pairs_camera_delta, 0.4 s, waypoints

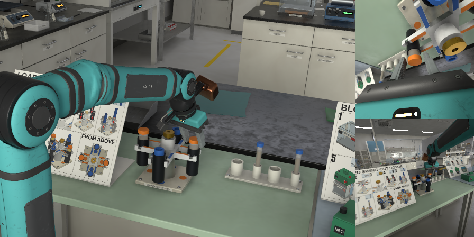R 50 66 1505, 22 71 67, -79 -28 55, 45. Camera 1570, 6 -92 -38

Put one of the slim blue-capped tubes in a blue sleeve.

position x=+0 y=-4 z=-2 grip=+4
